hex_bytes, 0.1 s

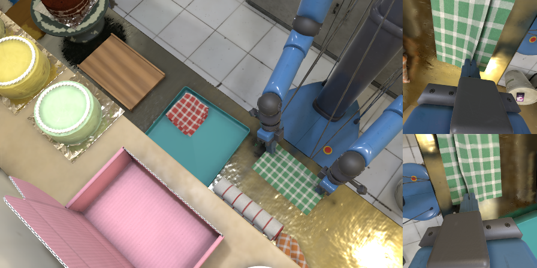R 192 1230 362, 12 90 -42, -66 -24 -71, 2. L 356 1233 210, -17 97 -18, 66 25 71, 2. Base. Camera 2078, -5 94 33, 100 5 0

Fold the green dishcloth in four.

8017CD7F47EE7FE7F9FBD7F98307F3800800800F9F800800800
